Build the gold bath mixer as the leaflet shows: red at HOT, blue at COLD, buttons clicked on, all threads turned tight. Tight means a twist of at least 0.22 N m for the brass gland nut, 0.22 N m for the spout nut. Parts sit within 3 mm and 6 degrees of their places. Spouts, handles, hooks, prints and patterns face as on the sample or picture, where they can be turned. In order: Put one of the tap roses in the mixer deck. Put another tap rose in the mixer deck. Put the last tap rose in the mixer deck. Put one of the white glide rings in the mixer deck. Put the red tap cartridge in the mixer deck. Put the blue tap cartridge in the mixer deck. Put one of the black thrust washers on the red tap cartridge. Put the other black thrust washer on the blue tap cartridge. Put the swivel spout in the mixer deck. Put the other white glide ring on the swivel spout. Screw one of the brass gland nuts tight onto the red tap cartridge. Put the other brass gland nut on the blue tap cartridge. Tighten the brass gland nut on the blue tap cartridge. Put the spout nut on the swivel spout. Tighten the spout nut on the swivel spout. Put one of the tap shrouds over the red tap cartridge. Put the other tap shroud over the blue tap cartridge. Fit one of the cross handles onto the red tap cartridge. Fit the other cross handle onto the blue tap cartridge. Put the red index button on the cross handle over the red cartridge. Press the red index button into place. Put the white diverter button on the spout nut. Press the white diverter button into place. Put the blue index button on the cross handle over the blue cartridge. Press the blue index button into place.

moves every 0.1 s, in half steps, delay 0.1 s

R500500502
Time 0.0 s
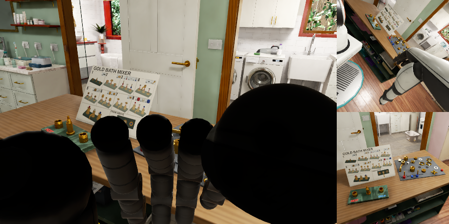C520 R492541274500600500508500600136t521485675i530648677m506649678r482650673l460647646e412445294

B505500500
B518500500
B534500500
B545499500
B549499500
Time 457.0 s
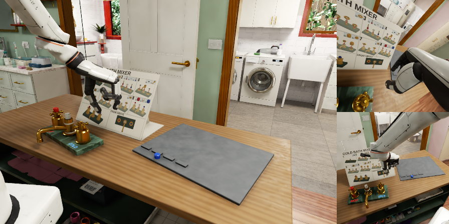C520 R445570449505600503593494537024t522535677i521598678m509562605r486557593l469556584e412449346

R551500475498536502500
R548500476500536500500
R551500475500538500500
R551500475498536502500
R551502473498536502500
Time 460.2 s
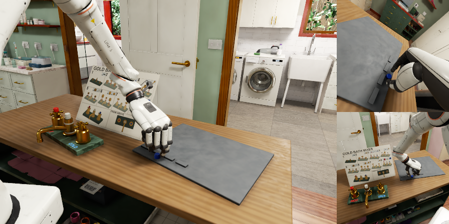C520 R491603425500600500577500436015t521541677i522593678m509562605r486557593l469556584e434466375

R498516498t500504500i500494500
Rt500504500i501493500
Rt500504500i501493500
Rt500504500i501493500
Rt500502500i500496499
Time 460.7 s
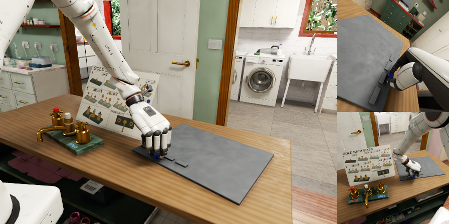C520 R491605425501600500577500436007t521545677i522585679m509562605r486557593l469556584e434467376

Rt501506498i501493497m500500498r500500498l501500499
Rt501510497i502490496m500499495r500500496l501501496
Rt501511497m500500495r500500496
Ri501491497m500500495r500500496l501501496
Rm500500496r500500496l501501497
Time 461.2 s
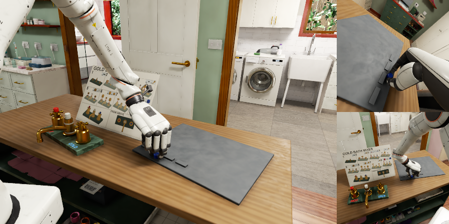C520 R491605425500600500577500436006t521545677i523583678m509562599r486557589l470557580e434467376

R500496498m500500496r500501496l501501497
R500480498t501510497m500500496r500501496l500501497
R496460499t501511497m500500496r500501496l500500497
R489438502t501510497m500500496r499501496l500501497
R479426503500498500500m500500496r499501497l500501497
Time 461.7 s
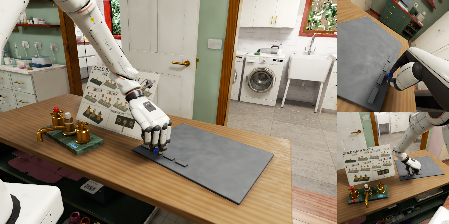C520 R490597426500600500577500436006t521546676i522583678m509563593r486558582l470558575e432463372

R463424510500488500500
R447430515500474500500m500501497r500502498l500501498
R439444517500468500500
R437458516500466500500
R439474517500466502500
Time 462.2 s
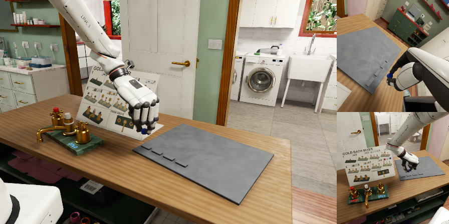C520 R476580430501600501589499455006t521546676i522583678m510564589r486560580l469560572e422454360

R441480517500464502500
R441484517500464500500
R443488518500466500500
R445492516500466502500
R445496514500464502500
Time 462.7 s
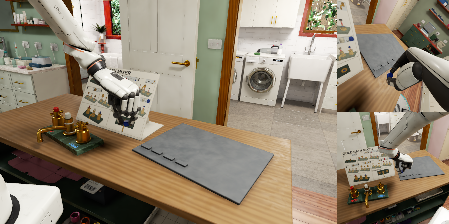C520 R460577435501600500599499488006t521546676i522583678m510564589r486560580l469560572e416451352

R445496514502464502500
R445496516502466502500
R445496516502466500500
R445498516502466500500
R445498514500466502500
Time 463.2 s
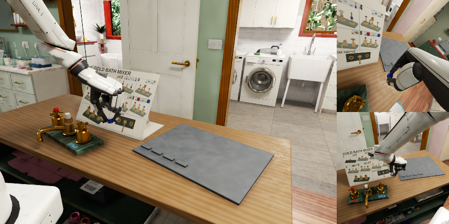C520 R445576440501600500598499521006t521546676i522583678m510564589r486560580l469560572e412449346

R443498518500464502500
R439498517502464502500
R436498518502466502500
R432498519502466502500
R430498521500466502500
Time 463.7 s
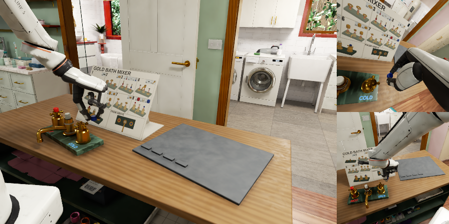C520 R427576445501600500585499552006t521546676i522583678m510564589r486560580l469560572e410448343

R438500519500474500500
R454504514502482502500
R476504507502490502500
R494502501
hold
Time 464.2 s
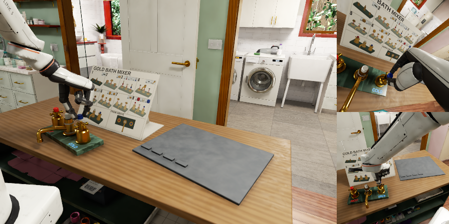C520 R417577448501600500576499565006t521546676i522583678m510564589r486560580l469560572e408448344

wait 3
R502498498
hold
R502498498
hold
hold
R502500498
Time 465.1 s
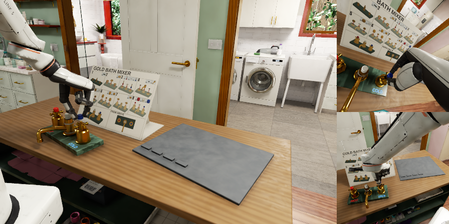C520 R417577448500600500577500564006t521546676i522583678m510564589r486560580l469560572e408448343

R502504498
R505508497
R503510497
R502510498
R500508500
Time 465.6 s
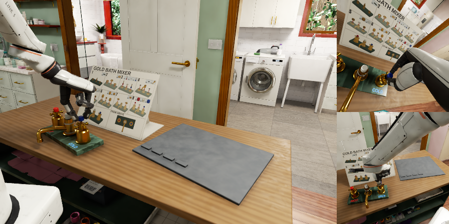C520 R418579448500600500577500564006t521546676i522583678m510564589r486560580l469560572e408448345

R500506498
R500508498
R502510498
R502510500
R502508498
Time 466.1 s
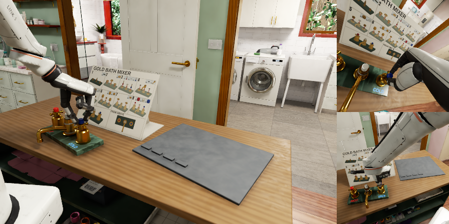C520 R417582448500600500576500564006t521545676i522583678m510564589r486560580l469560572e408449347

R500504498
hold
hold
R502500498t500508498i501492498
Rt500503499i500497499
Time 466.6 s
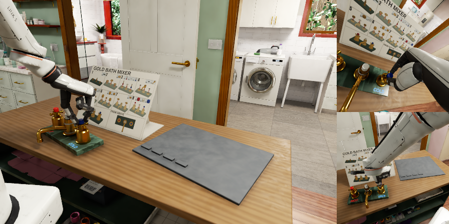C520 R417582448500600500576500564006t521546676i522583678m510564589r486560580l469560572e408449347

R502498498t500499500i500501500
R502492498t500499500
R500482498t500499500i500502500
R500474498t500498500i499502500
R502472498t500495500i499506500m500500502r500499501l500499501
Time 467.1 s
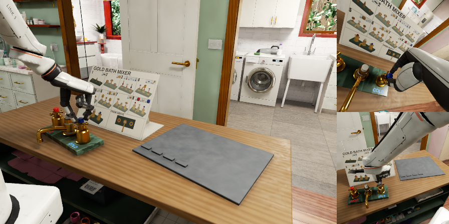C520 R417579448500600500577499564010t521543676i522586678m510564589r486560580l469560572e408448345

R504472501t500491500i499512500m500499507r500500505l501498505
R511482505503500497500t500493500m500499506r500499505l500498504
R516490510506500493500t501497500m499499510r500498510l501498507
R520498513506500491500m499501506r500498507l500500505
R521502515508500492500m499502505r500499507l500501504
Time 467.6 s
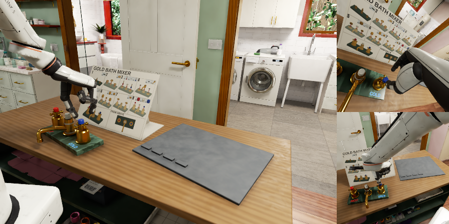C520 R421575451505600503576494564024t521535676i521598678m509562600r486557590l469557580e408448343

R518506512506500493500m500500503l500500502
R511510507503500497500m500500503l500499502
R506514501502500498500
R502520498m500500502l501499501
R501526496m500499502l501499501
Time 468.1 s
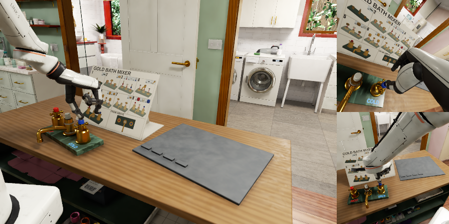C520 R423577453507600507576490564023t522536676i521598678m509563604r486557593l469556583e408449347

R503534497l501499501
R505542497t500498501m500500501
R505550497
R507552495t502497502l500500501
Rt503496503
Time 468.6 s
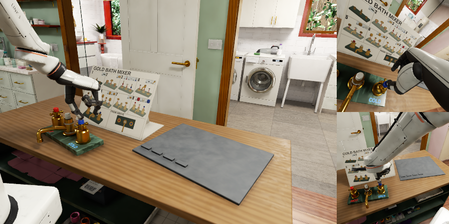C520 R422578453504600506576493565021t519538675i521598678m509562605r486557594l470555584e408449347

R510540494t504495504
R508528494t504494504
R508516494t504494503
R505504495t504493502
R503494497
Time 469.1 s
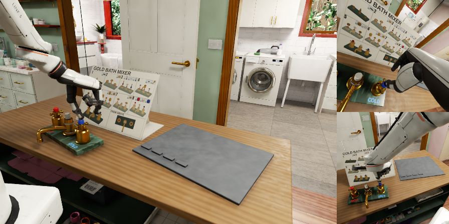C520 R424577453505600506576493564023t522536678i521598678m509562605r486557594l470555585e409449346

R499486496
R498486498t500498500
Rt498503499
Rt498504498
hold
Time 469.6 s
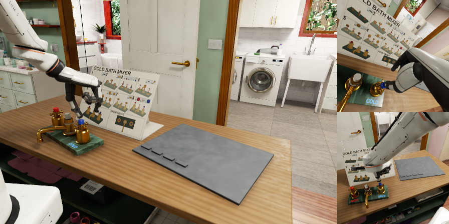C520 R423575453508599506576490564025t522534677i521598678m509562605r486557594l470555585e408448345

R500496498t499499499i500501500
R500482498t499493500i500507500
R502466498t499487500i500512500
R501448494t500489500i500511500
R501438488t500493500
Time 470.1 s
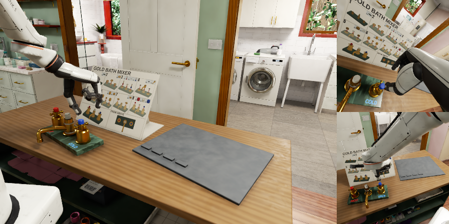C520 R424569453508599507576490564041t521523677i521610678m509562605r486557594l470555585e409447340

R498436471
R497446452
R496464444500500500500
R497484450
R498496471
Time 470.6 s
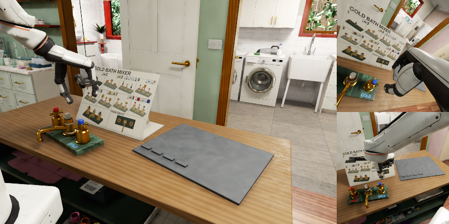C520 R423556441508599508576489564044t521521677i522612678m509562605r486557594l470555585e412445323

hold
hold
hold
hold
R500500498
